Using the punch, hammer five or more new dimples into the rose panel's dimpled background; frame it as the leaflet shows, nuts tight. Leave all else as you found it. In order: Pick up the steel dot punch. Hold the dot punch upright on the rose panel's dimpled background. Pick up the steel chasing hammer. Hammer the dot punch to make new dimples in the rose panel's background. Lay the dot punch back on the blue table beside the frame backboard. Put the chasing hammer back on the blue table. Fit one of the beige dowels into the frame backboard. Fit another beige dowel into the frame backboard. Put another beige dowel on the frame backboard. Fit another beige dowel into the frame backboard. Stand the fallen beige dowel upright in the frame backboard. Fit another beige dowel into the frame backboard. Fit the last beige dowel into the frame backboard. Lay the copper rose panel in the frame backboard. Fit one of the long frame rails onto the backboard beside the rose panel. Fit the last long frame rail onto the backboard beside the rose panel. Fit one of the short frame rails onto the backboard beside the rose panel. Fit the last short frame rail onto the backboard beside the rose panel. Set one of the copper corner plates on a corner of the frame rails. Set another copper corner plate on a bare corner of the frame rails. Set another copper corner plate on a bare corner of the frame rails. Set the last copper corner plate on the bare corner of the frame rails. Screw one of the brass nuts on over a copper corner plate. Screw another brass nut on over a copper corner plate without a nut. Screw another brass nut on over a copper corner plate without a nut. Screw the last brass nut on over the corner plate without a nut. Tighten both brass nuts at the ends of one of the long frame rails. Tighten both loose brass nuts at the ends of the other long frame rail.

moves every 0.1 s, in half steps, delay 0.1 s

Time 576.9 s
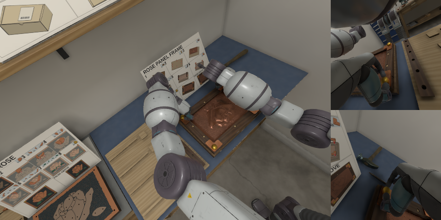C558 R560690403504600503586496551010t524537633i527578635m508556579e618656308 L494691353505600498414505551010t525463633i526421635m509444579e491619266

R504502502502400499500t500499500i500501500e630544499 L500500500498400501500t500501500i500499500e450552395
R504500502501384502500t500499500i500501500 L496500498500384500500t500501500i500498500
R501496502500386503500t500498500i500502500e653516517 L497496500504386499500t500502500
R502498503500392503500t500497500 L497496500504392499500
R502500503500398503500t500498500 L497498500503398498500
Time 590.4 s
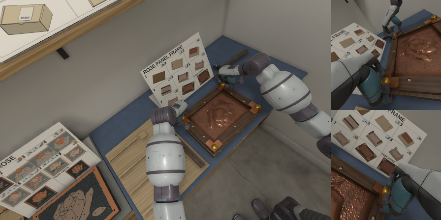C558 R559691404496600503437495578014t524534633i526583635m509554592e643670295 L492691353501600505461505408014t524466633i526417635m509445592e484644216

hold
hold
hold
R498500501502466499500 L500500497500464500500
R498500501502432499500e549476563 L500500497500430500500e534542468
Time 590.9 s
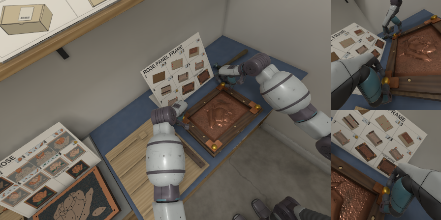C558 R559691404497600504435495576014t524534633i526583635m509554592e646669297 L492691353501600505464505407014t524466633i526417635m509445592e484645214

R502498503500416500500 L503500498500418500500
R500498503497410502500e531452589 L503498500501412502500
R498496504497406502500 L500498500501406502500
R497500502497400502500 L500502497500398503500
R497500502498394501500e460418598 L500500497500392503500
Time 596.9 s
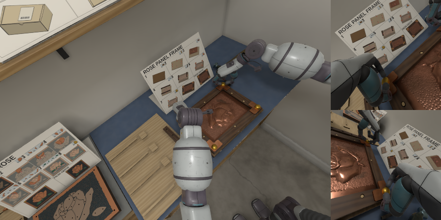C558 R559690405497600500403497522008t524537632i526578634m509554587e677642333 L492691352496600505527505404008t525463632i526421635m508446587e495655211

R502504499503582500500m500500496 L500502503501582494500m500500497
R500504497503582500500 L500502503500582497500t500496499m500499497
R500506497503582500500m500500496 L497502502500582497500t500495498i501505498e462454540
R499506496502584499500 L498502504499584496500i501506498m500499497
R500506497502586496500 L499500506499586496500t499495499
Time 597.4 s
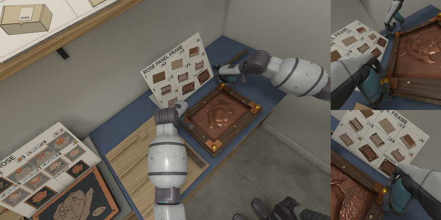C558 R560690405497600503444495583008t523538632i526578635m509554581e671656318 L493691353500600505454504411009t525463632i527422635m508445583e481641219

R499506498502592496500t503505499m500502498 L502500503499592498500m500499497
R499506498502598496500 L501502504499598498500
R495506496502604496500e372516467 L502502506498604497500
R495506496501610494500 L504502505498610497500
R496506498499614496500 L505502504497614500500
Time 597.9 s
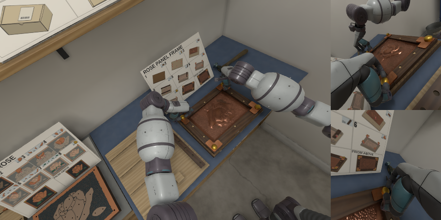C558 R560690404500600505530496595009t523537633i526578635m509556578e640662308 L493691353504600502402505481010t526463633i527422635m508444579e484629246

R494506499499616496500e347458501 L506500505498616501500
R494506499501592494500t501503499i500498499 L505498506496592501500t499497499i500502499
R496504498500548493500t499500500i500499500 L505498506496548501500t501500500i500499501
R502506499499490496500t500499500i500500499 L505500504498490501500t500501500i500499500
R503506500500430497500i500501500 L502500503498430501500i500499500
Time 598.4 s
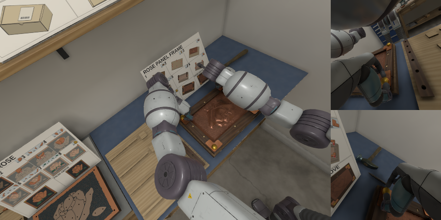C558 R559690403504600503586495551010t522537633i526578635m509556578e618656308 L494691353504600498414505550010t526464633i527422636m508444579e491620265

R504504499500394500500t500499500e638544498 L500500500498394501500t500501500i500499500
R503502500500384500500t500498500i500501500 L497498500502384499500t500502500i500498500
R502498503501386502500t500497500i500502500 L497496500503388498500t500503500i499497500e461556362
R501500502500392503500t499497500 L497498500503394498500
R501500502498398504500t500499500i500502500m500500501e626480534 L497498500504400499500t499500500m500501504
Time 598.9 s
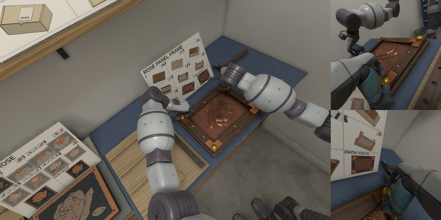C558 R560691404503600506508494600014t523534633i526580634m509556578e654662311 L493691353503600500409503459015t526467634i526418636m508444579e481635234

R500500503498406504500m500499506 L499500498504406499500i500499500m500500507
R501502502498412504500t501501501i499501501m500500507 L502502499504412499500t499499500m500500507e525558415
R501500502499434506500m500500507 L502500499506434498500t499499500m500500507e537556443
R502500503499468506500t501501500m500500507 L502502499504468499500m500501506
R498498501498490504500m500499506 Lm500501505
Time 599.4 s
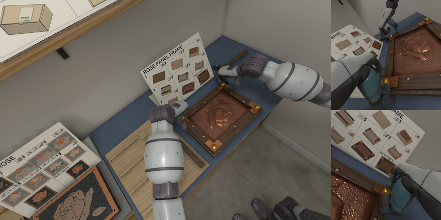C558 R560691405498600505439495579015t523533634i526582635m509556586e674654321 L493691353502600504461505408015t525467634i526417636m508445588e485645216

Rm500499505
Lm500500502
Rm500500502
hold
Re485516483
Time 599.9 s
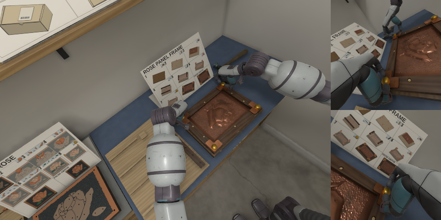C558 R559690405497600504437495578014t524534633i526582635m509554593e674654321 L493691353502600505462505408014t524466634i526417636m508446593e485645216

R500502500e468534464
Re457540455
Re453536455
Re449532453 L500498500
R501502502e446530453
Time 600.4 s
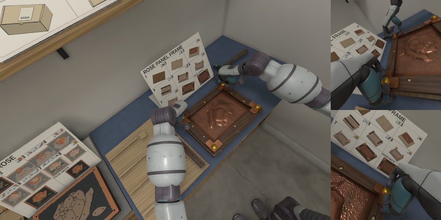C558 R559690405497600504437495578014t524534633i526582635m509554593e663663310 L492691353501600505462505408014t524466634i526417636m508446593e485645216

Re444528454
R500500500e443524455
Re440520455
Re438516456
R500502500e435514456
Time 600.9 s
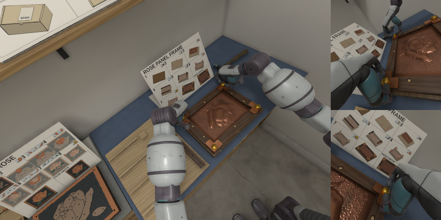C558 R560690405496600503437495577014t524534633i526582635m509554593e647669298 L493690353501600505462505408014t524466634i526417636m508446593e485645216

Re438510459
hold
Re486502491
hold
R500500500502500499500
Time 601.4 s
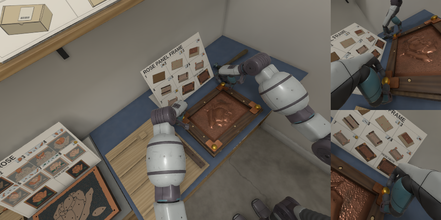C558 R560691404497600503437495577014t524534633i526582635m509554593e638670292 L493691353502600505462505408014t524466634i526417636m508446593e485646216

hold
hold
R499504498500472500500
R497502500500430500500
R498500504498404501500e556458597
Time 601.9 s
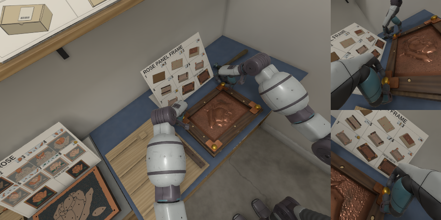C558 R559691404497600504426495567014t524534633i526582635m509554593e644668299 L492691353502600505462505408014t524466634i526417636m508446593e485646216

R498500504498392501500
R497500502497386502500e508428613
R498498501496384501500
R496496501496384501500
R497498500497384500500
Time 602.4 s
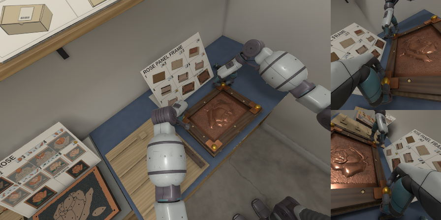C558 R558691404497600500404497471014t524534633i526582635m509554593e645649328 L493691353501600505462505408014t524466634i526417636m508446593e485645216

R500496500497406500500i500497500
R498496501496450501500i501495500
R500498500497506500500i500499500
R503500500499564498500t500503500i500498499m500500499e543566451
R506498501500602500500t501506499i501497498m500499496
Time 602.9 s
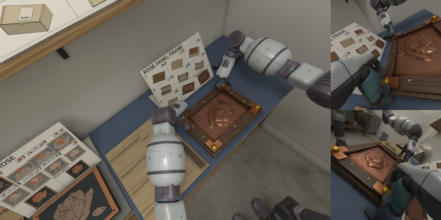C558 R558691404497600497424496435013t524534633i526579635m509554593e640642333 L492691353502600505462505408014t524466634i526417636m508446593e485646216

R507498500501616502500t501508498i501495498
R506496501501618502500m500500496e543590389
R503498500501616502500i500495498m500500496
R502502499503612500500m500500496e488570385
R502506496503606500500t502504499i501497499m500500496
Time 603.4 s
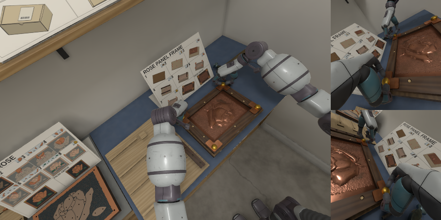C558 R559690405496600500406496534008t523537633i526578634m509554587e648665306 L493690353502600505462505408014t524466634i526417636m508446593e485645216

R502504496503602500500t502505499m500500496
R502504499503594498500
R499504496503586498500t502502500i500499500m500501497
R499504496503584498500e443504455
R498506497502584496500i500497499m500501500e476496495
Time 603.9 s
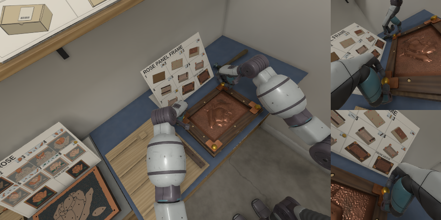C558 R560690404497600503466496594009t523537632i527579634m509555581e631671286 L493691353502600505462505408014t524466634i526417636m508446593e485646216

R500506497502586496500i500497500m500500502e484488522
R500506497500588497500i500498500m500500503e473480534
R498502497500592497500i500497499e461468548
R496502495499598496500e456456569
R498502497499602496500t501503499i500496499m500500499e449442579
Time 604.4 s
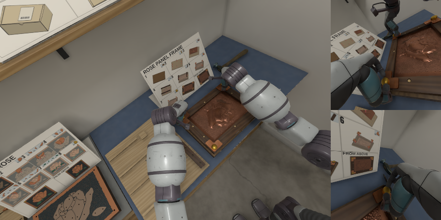C558 R560690403501600505546496589009t524537633i526579635m509555584e623664297 L493691353501600505462505408014t524466634i526417636m508446593e485645216

R498502497499596496500t500501500i500497500e441438575
R499498498500564497500i500499500m500500499e459452552
R500500497499518498500t501500500i500500499m500500501
R503500500497458500500t500499500i500501499e560520508
R504502502499408498500
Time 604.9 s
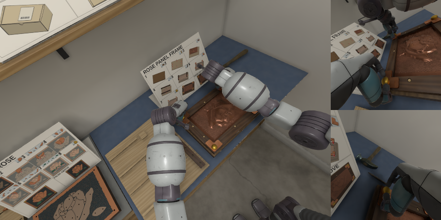C558 R559690403504600503583495555010t524537633i526581635m509555583e621658307 L492691353502600505462505408014t524466634i526417636m508446593e485646216

R504502502500386500500t500498500i500501500
R502498503500384503500t500498500e653520512
R500498503500384503500i500501500
R500500503500384503500
R500500503498388504500m500500503e631468548
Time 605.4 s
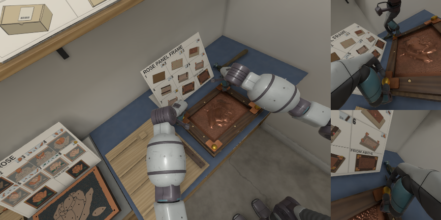C558 R560691404502600505494495600013t524535633i526582635m509555584e658661312 L493690353501600505462505408014t524466634i526417636m508446593e485645216

R500498503498394507500m500499505
R500498503498402507500
R500496503496410505500i500501501m500500504
R499496506498414504500m500500504
R499498506498418504500
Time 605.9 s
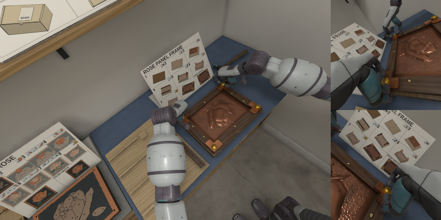C558 R559691404498600504417497555013t524534633i526582635m509554590e678646328 L493690353501600505462505408014t524466634i526417636m508446593e485646216

R498498504496420505500
R497496502497420502500
R497496502498416501500m500500501
R497498502498414501500
R496498501497408500500
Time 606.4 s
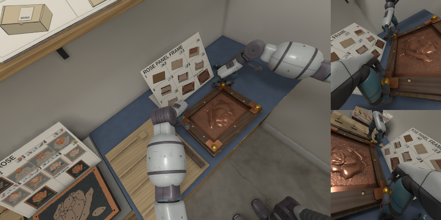C558 R559691404496600501402496482014t524534633i526583635m509554593e668635341 L493691353501600505462505408014t524466634i526417636m508446593e485646216

R494498499497400500500
R494496499497414500500t500503501i500497500
R497496500498454497500t500500501i500495500
R500496500498504497500i500495500
R502498499499556498500t500501499i500500499m500500499
